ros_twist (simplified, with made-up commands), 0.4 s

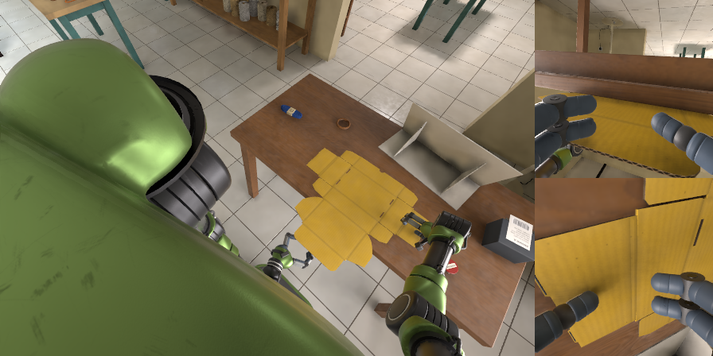R 668 -181 797, 28 42 -86, -4 90 43, 44, tips 0 -30 128, 12 31 131, -12 31 131. L 332 71 751, 92 -33 -22, 34 94 0, 47, tips 0 33 129, 12 -31 131, -12 -31 131. Base. Camera 76 46 1680, 35 34 -87, 70 -72 0

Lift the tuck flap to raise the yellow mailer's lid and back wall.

right_twist: {linear: {x: 0.009, y: -0.006, z: 0.011}, angular: {x: 0.50, y: 0.18, z: -0.21}}
right_gripper: {position: 0.053}
right_thumb: {thumb_x: 0.000, thumb_y: -0.007, thumb_z: 0.003}
right_index: {index_x: 0.000, index_y: 0.000, index_z: 0.000}
right_middle: {middle_x: 0.000, middle_y: 0.000, middle_z: 0.000}
left_twist: {linear: {x: 0.034, y: -0.019, z: 0.221}, angular: {x: 0.03, y: 0.11, z: 0.19}}
left_gripper: {position: 0.047}
left_thumb: {thumb_x: 0.000, thumb_y: 0.000, thumb_z: 0.000}
left_index: {index_x: 0.000, index_y: 0.000, index_z: 0.000}
left_middle: {middle_x: 0.000, middle_y: 0.000, middle_z: 0.000}
cmd_vel: {linear: {x: 0.000, y: 0.000}, angular: {z: 0.000}}
